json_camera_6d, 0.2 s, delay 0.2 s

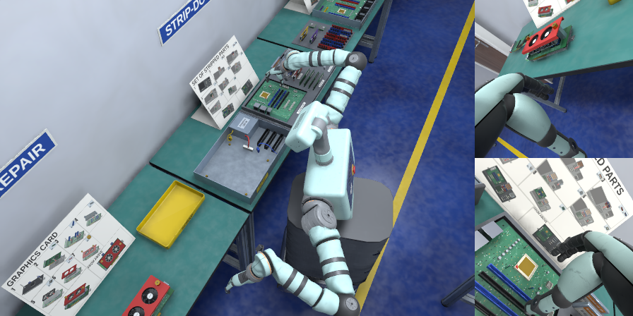R 193 -389 1973, 7 57 82, -86 -38 34, 70, tips 13 -2 104, 18 80 105, 3 81 105. L 13 465 1396, 6 59 80, 96 -27 12, 81, tips 13 10 103, 18 -89 104, 3 -90 105. Base. Camera 1511, -6 -59 -80
{"right": {"position": [0.193, -0.389, 1.973], "rotation": [-0.503, 0.731, -0.460, -0.861, -0.381, 0.336], "gripper": 0.070, "thumb": [0.013, -0.002, 0.104], "index": [0.018, 0.080, 0.105], "middle": [0.003, 0.081, 0.105]}, "left": {"position": [0.013, 0.465, 1.396], "rotation": [-0.285, -0.759, 0.585, 0.956, -0.267, 0.121], "gripper": 0.081, "thumb": [0.013, 0.010, 0.103], "index": [0.018, -0.089, 0.104], "middle": [0.003, -0.090, 0.105]}, "base": [0.000, 0.000, 0.000]}

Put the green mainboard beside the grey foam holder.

{"done": true}
